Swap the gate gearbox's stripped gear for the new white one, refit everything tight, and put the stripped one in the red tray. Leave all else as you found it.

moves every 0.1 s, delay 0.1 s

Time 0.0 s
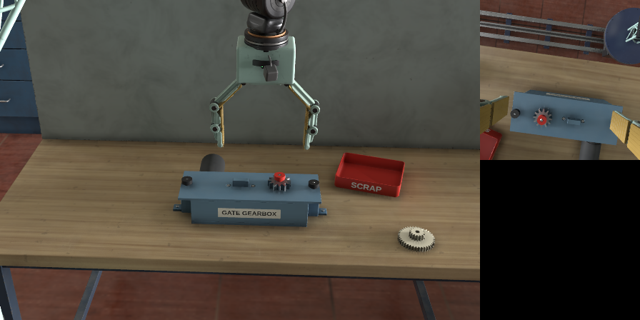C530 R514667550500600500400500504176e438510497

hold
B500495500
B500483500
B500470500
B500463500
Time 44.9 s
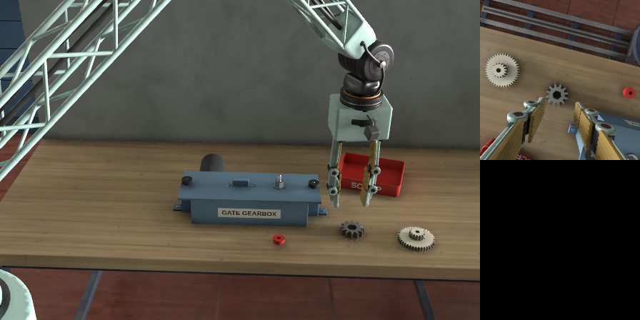C530 R563695551500600500400500498042e483536505

R466479533499513501500
R465487533500513501500
R471498527500513501500
R478509520500513501500
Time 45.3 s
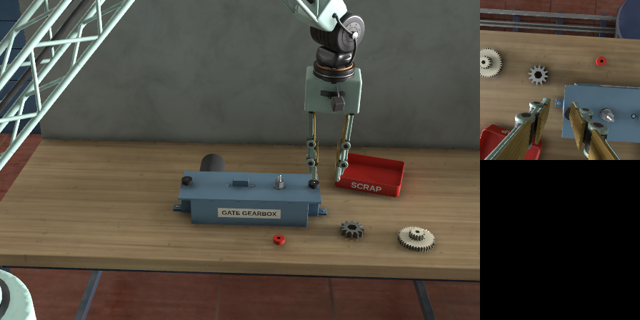C530 R548689565501600499402501519040e473531511

R489519511501511501500
R496523504501508501500
R500520500501504501500
R501514500
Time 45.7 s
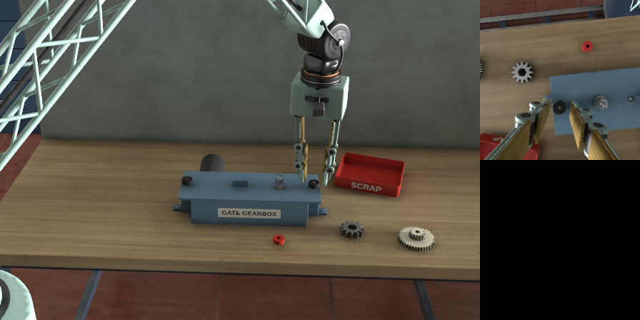C530 R546697567500600500404500529040e475534515

R500506499
hold
hold
R500500500500500500478
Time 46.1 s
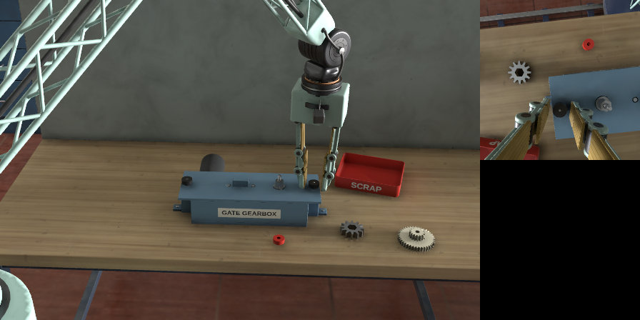C530 R546699567500600500404500529040e475535515

hold
hold
hold
hold
hold
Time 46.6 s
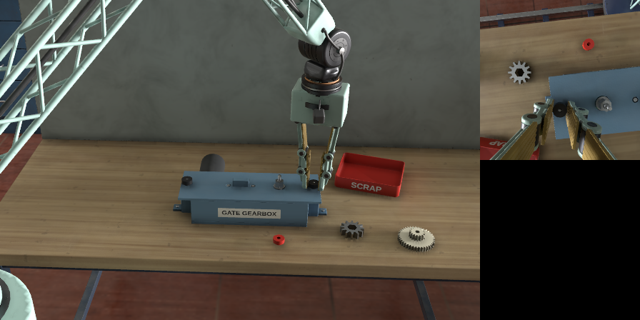C530 R547699567500600500404500529025e475535515

hold
hold
R500500500500490500490
R500500500500479500500
R500500500500468500500
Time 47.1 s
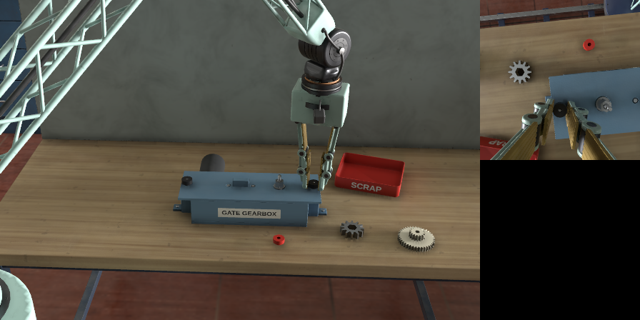C530 R547699567500600500401500515025e476535515

R500500500500462500500
R500500500500459500500
R500500500500458500500
R499500500500458500500
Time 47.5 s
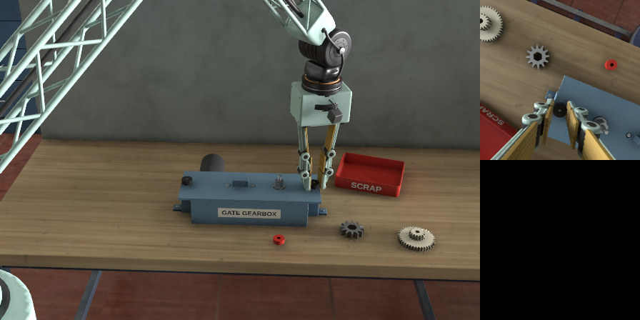C530 R547699567500600500406500465025e476535515

R499500500500458500500
R499500500500458500500
R499500500500458500500
R499500500500458500500
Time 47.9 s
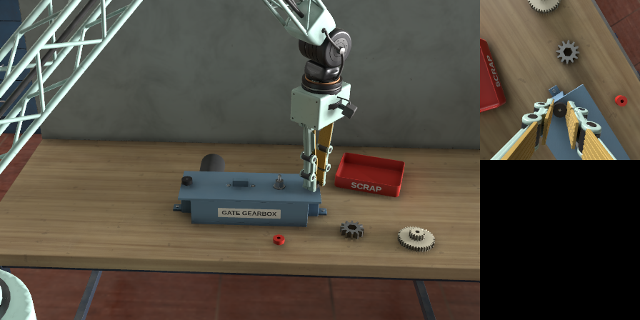C530 R547699567500600500444500417025e476535515

R499500500500458500500
R499500500500458500500
R499500500500458500500
R499500500500461500500
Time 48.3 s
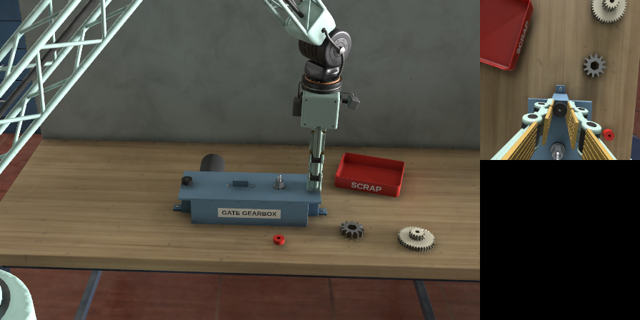C530 R547699567500600500502500400025e475535515

R499500499500468500500
R499500499500478500510
R499500499499490500508
hold
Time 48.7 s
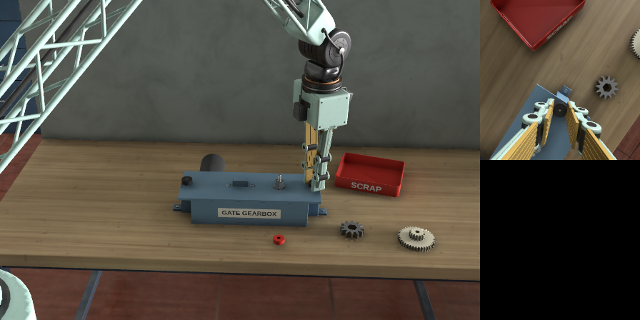C530 R547699567500600500542500409031e475535515

hold
R500500500
hold
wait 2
R500500500500510500500
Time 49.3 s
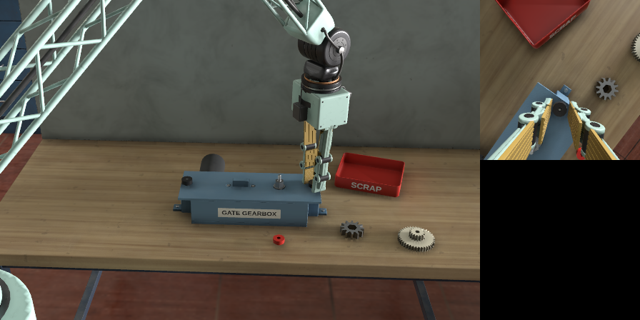C530 R546699567500600500542500409033e475535516

R500500500500521500500
R500500500500531500500
R500500500500537500500
R500500500500541500500
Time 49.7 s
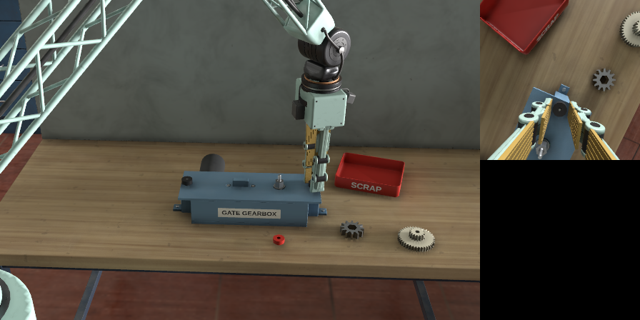C530 R546699567500600500510500400033e475535516

R500500500500541500500
R500500500500541500500
R500500500500542500500
R500500500500542500500
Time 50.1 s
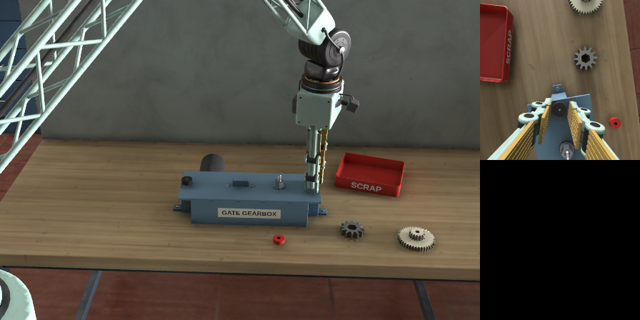C530 R546699567500600500445500417033e476535516

R500500500500541500500
R500500500500541500500
R500500500500542500500
R500500500500541500500
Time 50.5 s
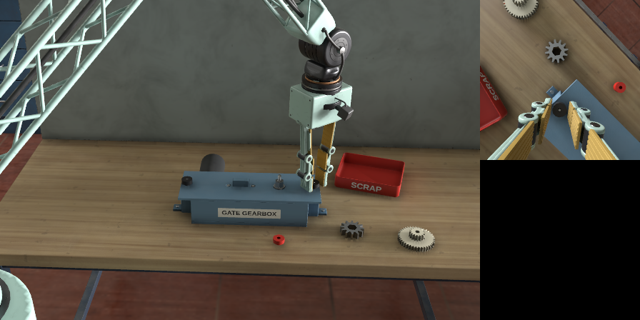C530 R547699567500600500407500464033e476535515

R500500500500541500500
R500500500500541500500
R500500500500542500500
R500500500500542500500
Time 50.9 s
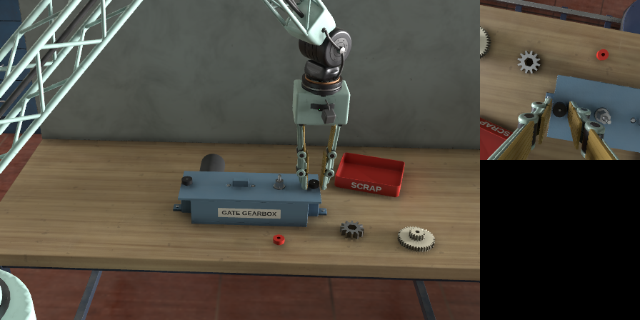C530 R547699567500600500403500524033e476535515

R500500500500541500500
R500500500500541500500
R500500500500541500500
R500500500500542500500
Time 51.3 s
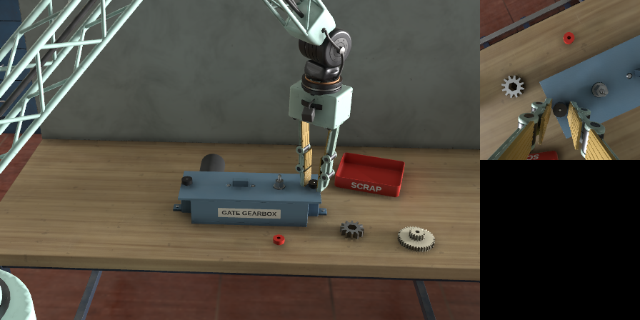C530 R547699567500600500428500570033e476535515

R500500500500542500500
R500500500500541500500
R500500500500541500500
R500500500500541500500
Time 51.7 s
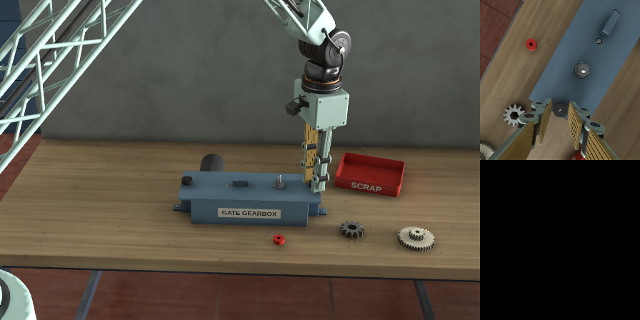C530 R547699567500600500481500598033e475535515

R500500500500541500500
R500500500500541500500
R500500500500542500500
R500500500500542500500
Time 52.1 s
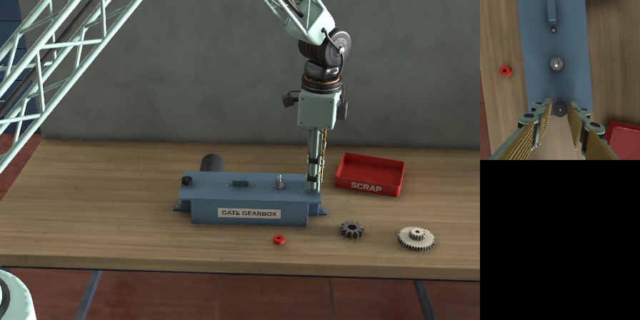C530 R547699567500600500548500588033e475535515

R500500500500541500500
R500500500500541500500
R500500500500541500500
R500500500500541500500
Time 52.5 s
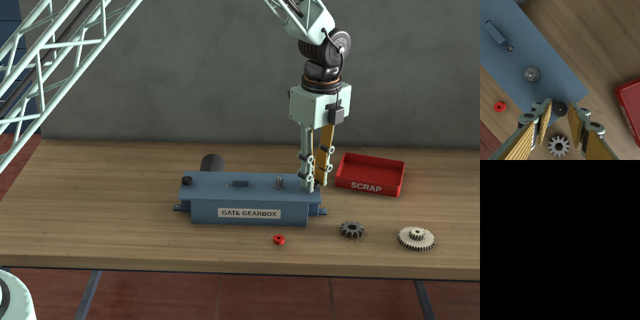C530 R547699567500600500586500551033e475535515

R500500500500542500500
R500500500500542500500
R500500500500541500500
R500500500500541500500
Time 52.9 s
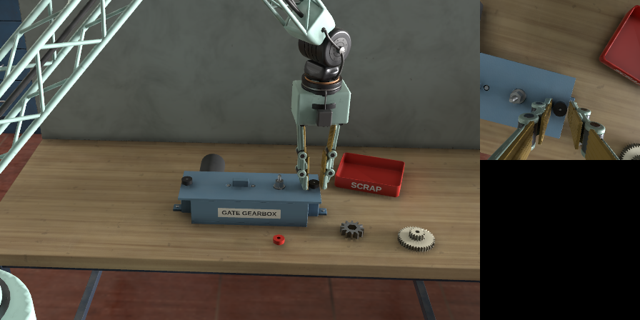C530 R547699567500600500600500493033e475535515

R500500500500539500500
R500500500500532500500
R500500500500523500500
R500500500500511500500
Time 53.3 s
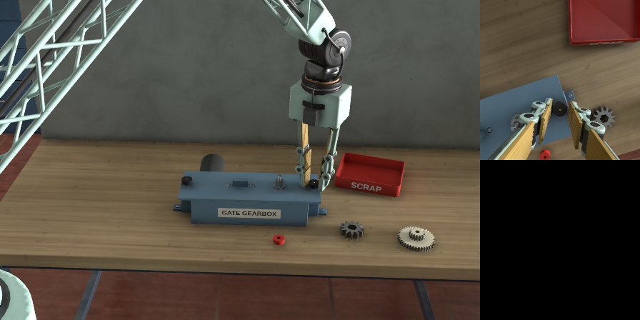C530 R547699567500600500581500442033e476535515

hold
hold
R500500500500500500485
hold
hold
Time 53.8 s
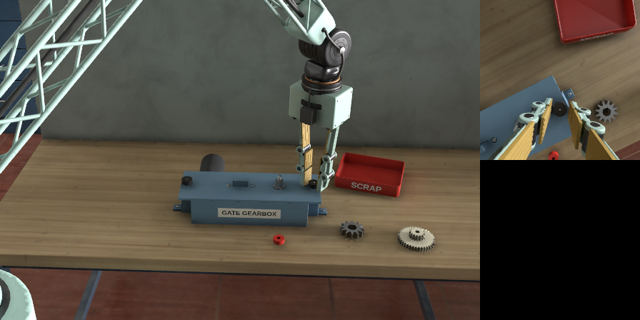C530 R547699567500600500579500439033e476535515

hold
hold
hold
R500500500500496500500
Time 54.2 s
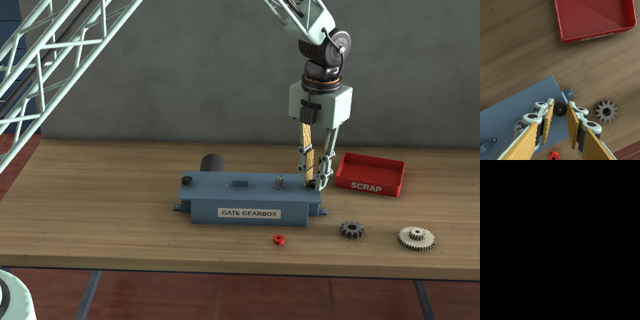C530 R546699567500600500579500439025e475535515

R500500500500487500490
R500500500500477500500
R500500500500467500500
R500500500500461500500
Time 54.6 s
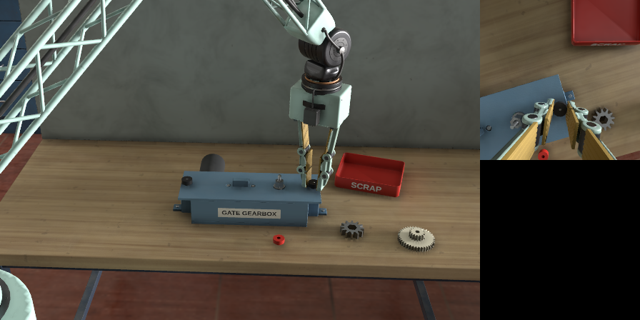C530 R547698567500600500597500474025e475535515

R500500500500459500500
R500500500500459500500
R500500500500458500500
R500500500500458500500
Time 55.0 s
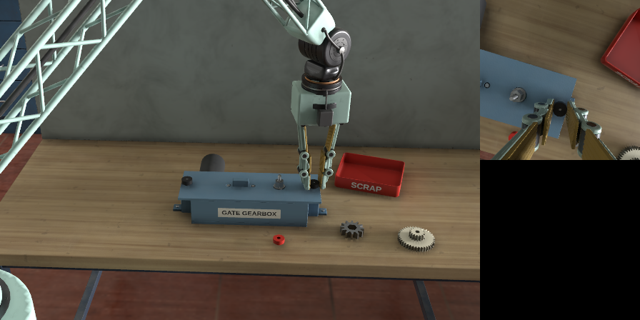C530 R547698567500600500596500526025e475535515

R500500500500459500500
R500500500500459500500
R499500500500458500500
R499500500500459500500
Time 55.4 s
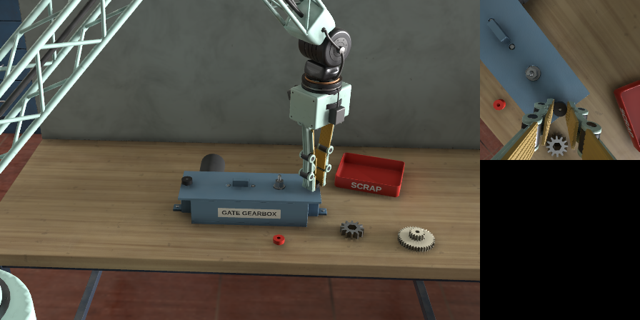C530 R547698567500600500558500582025e475535515

R499500500500459500500
R500500499500458500500
R500500500500458500500
R500500500500459500500
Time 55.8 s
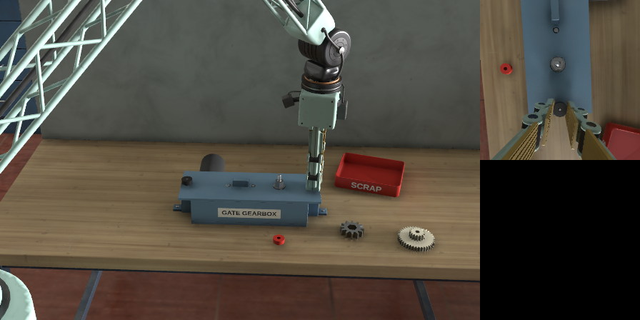C530 R547698567500600500500500600024e475535515

R500500500500459500500
R500500500500459500500
R500500499500459500500
R500500499500459500500
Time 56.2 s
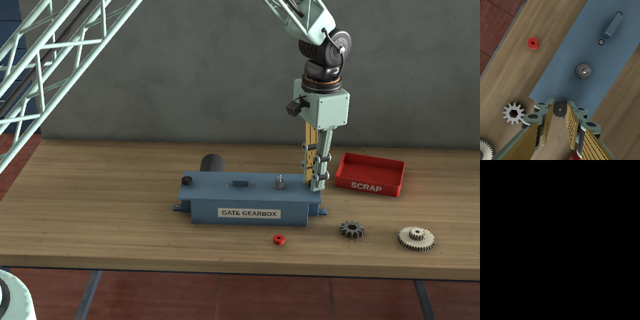C530 R547698567500600500450500587024e476535515

R500500500500458500500
R499500500500458500500
R499500500500458500500
R500500499500459500500
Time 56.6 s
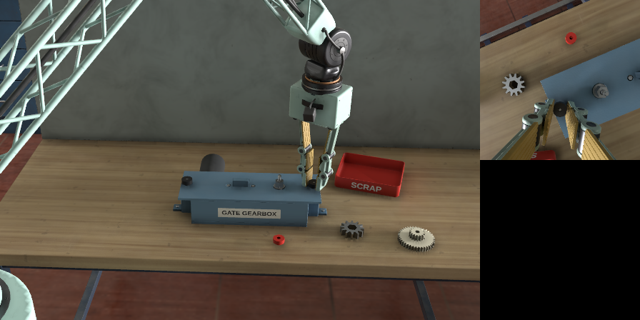C530 R547698567500600500409500542024e475535515

R500500499500459500500
R500500499500459500500
R500500500500458500500
R500500500500458500500
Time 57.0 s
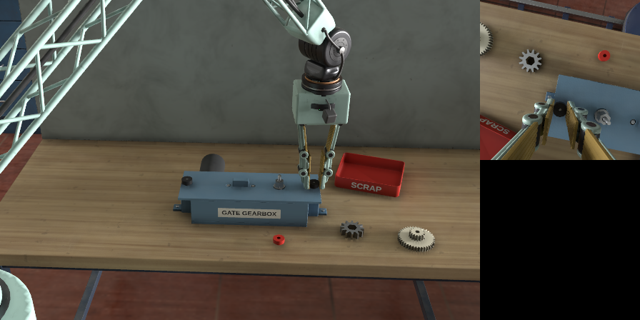C530 R547698567500600500402500482024e475535515

R500500499500459500500
R500500499500459500500
R500500499500459500500
R500500500500458500500
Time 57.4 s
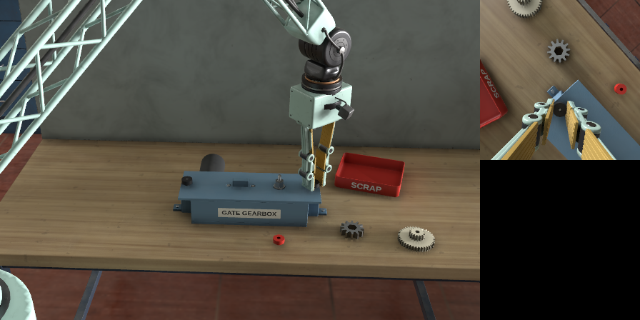C530 R547698567500600500429500429024e475535515

R500500500499458500500
R500500499499459500500
R500500499500459500500
R500500499500459500500
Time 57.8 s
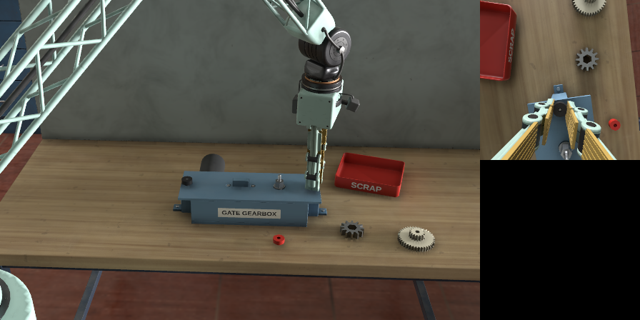C530 R547698567500600500483500402024e475535515

R500500500500458500500
R500500500500463500500
R500500500500470500510
R500500499500481500509
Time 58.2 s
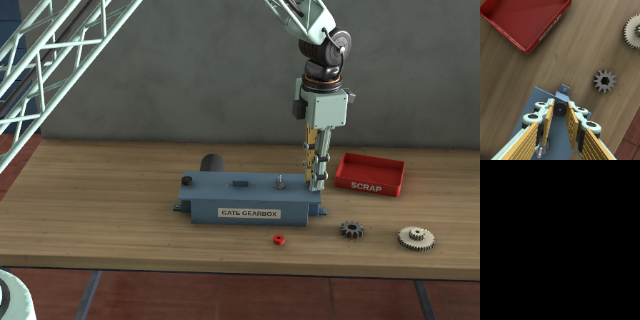C530 R547698567500600500539500408024e475535515

R500500499500492500500
hold
R500500501500500500500
hold
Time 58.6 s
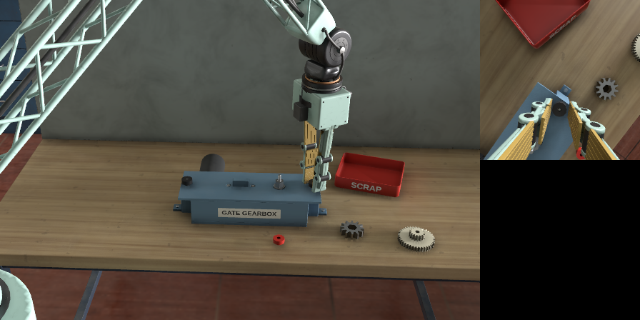C530 R547698567500600500543500410033e475535515

R500500500
hold
hold
R500500500500502500500
R500500500500510500500
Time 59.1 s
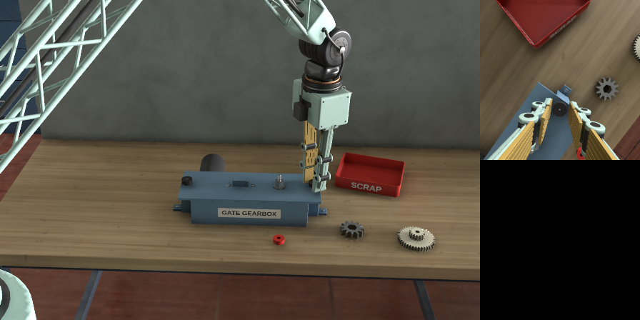C530 R547698567500600500540500408033e475535515

R500500500500520500500
R500500500500531500500
R500500500500538500500
R500500500500542500500
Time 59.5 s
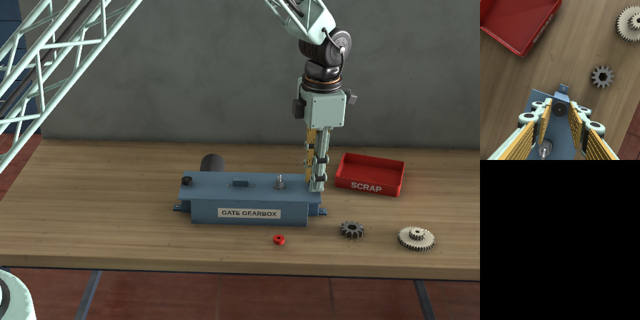C530 R547698567500600500502500400033e475535515

R500500500500542500500
R500500500500542500500
R500500500500542500500
R500500500500542500500
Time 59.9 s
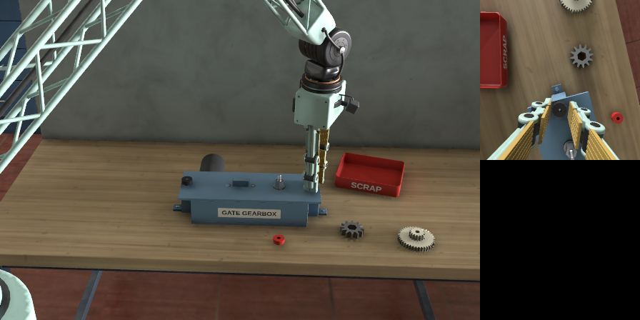C530 R547698567500600500443500418033e475535515

R500500500500542500500
R500500500500542500500
R500500500500542500500
R500500500500542500500
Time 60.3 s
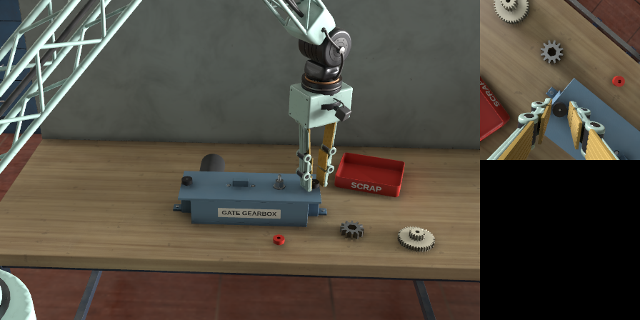C530 R547698567500600500406500466033e475535515

R500500500500542500500
R500500500500542500500
R500500500500542500500
R500500500500542500500
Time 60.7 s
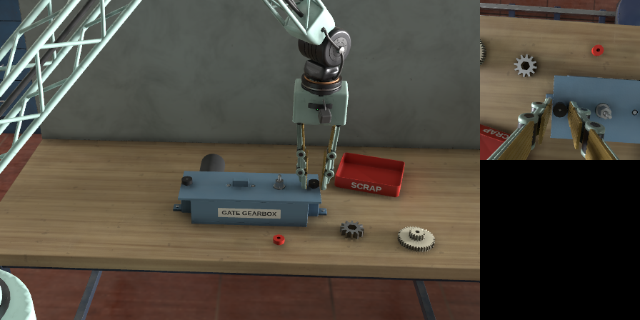C530 R547698567500600500404500527033e475535515

R500500500500542500500
R500500500500543500500
R500500500500542501500
R500500500500542501500
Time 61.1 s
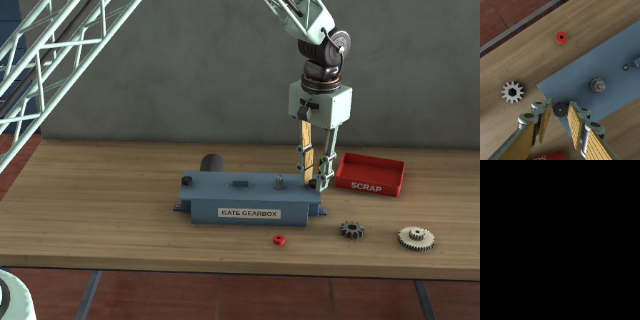C530 R547698567500600500438500578033e475535515

R500500500500542500500
R499500500500542500500
R500500500500542500500
R500500500500542500500
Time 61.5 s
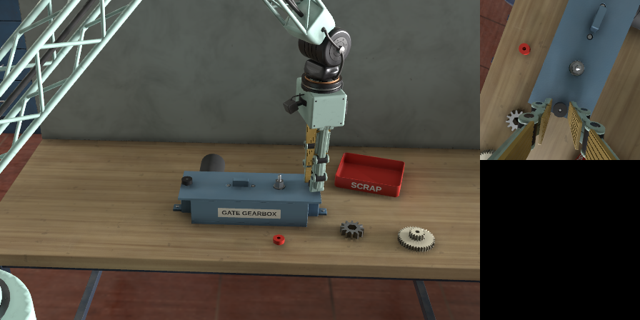C530 R546698567500600500495500600033e475535515

R500500500500542500500
R500500500500542500500
R500500500500542500500
R500500500500542500500
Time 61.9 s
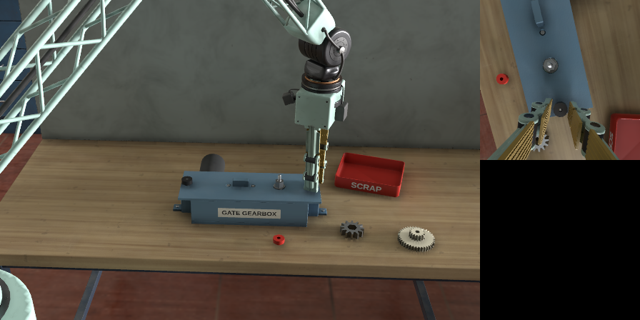C530 R547698567500600500554500584033e475535515

R500500500500542500500
R500500500500542500500
R500500500500542500500
R500500500500542500500
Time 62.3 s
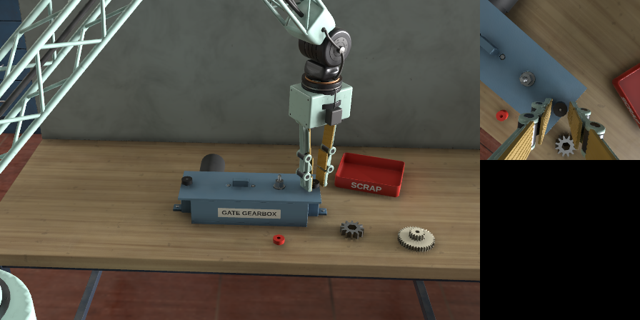C530 R546698567500600500593500537033e475535515

R500500500500542500500
R500500500500542500500
R500500500500542500500
R500500500500542500500
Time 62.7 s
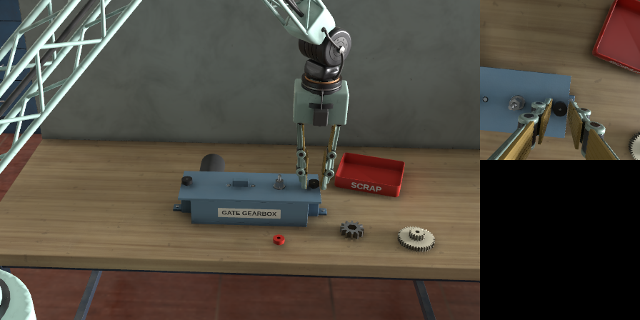C530 R547698567500600500597500477033e475535515

R500500500500539500500
R500500500500533500500
R500500500500523500500
R500500500500511500500
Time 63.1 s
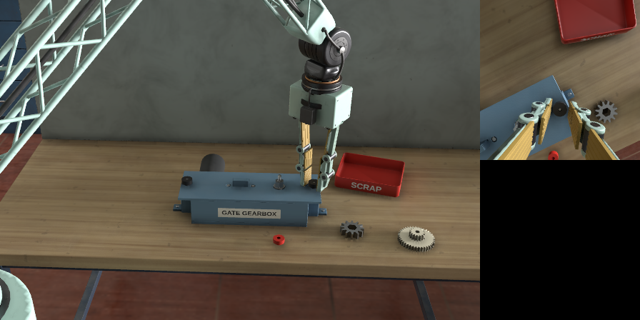C530 R547698567500600500574500433033e475535515

hold
R500500500500500500500
R500500500500500500485
hold
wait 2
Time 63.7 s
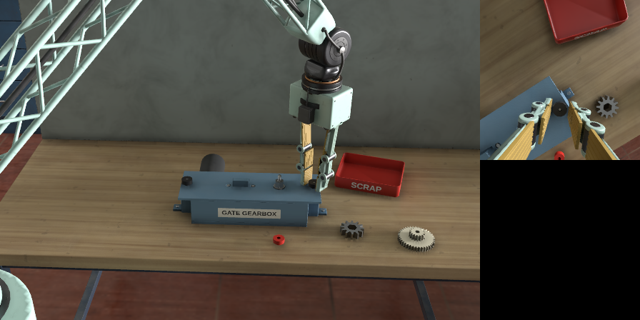C530 R546698567500600500573500432027e475535515

hold
hold
R500500500500496500500
R500500500500487500490
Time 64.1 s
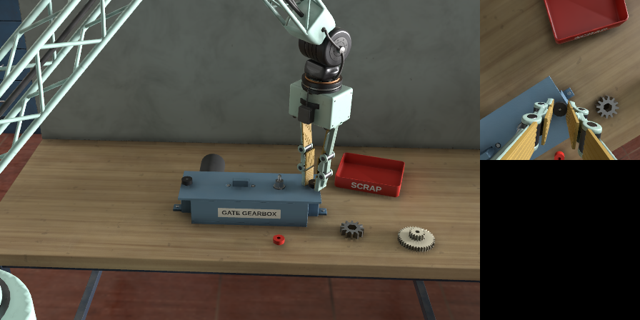C530 R546698567500600500574500432026e475535515

R500500500500476500500
R500500500500467500500
R500500500500461500500
R500500500500458500500
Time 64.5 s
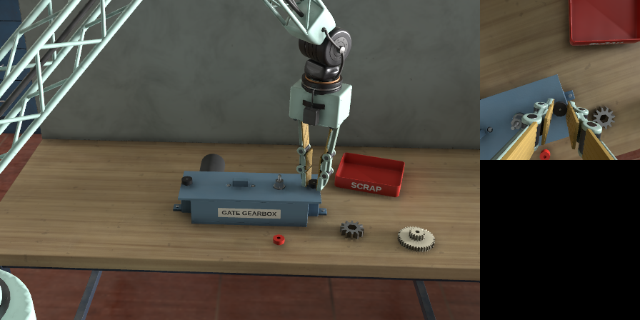C530 R547698567500600500594500465026e475535515

R500500500500458500500
R500500500500458500500
R500500500500458500500
R500500500500458500500
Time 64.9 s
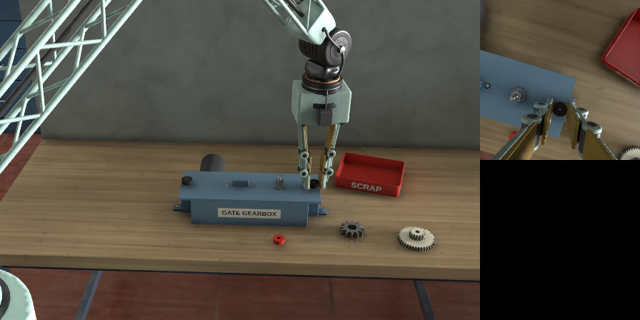C530 R547698567500600500597500526026e475535515

R499500500500458500500
R499500500500458500500
R499500500500458500500
R499500500500458500500
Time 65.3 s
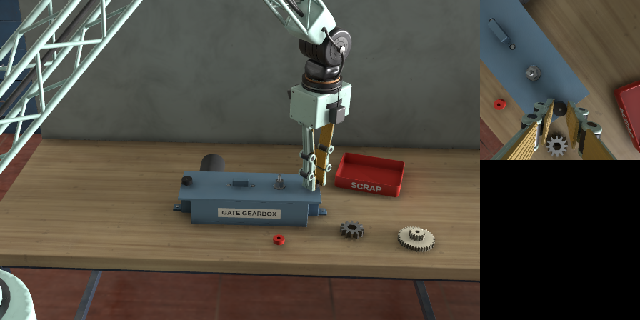C530 R547698567500600500564500577026e475535515

R499500500500457500500
R499500500500457500500
R499500500501458500500
R499500499501458500500
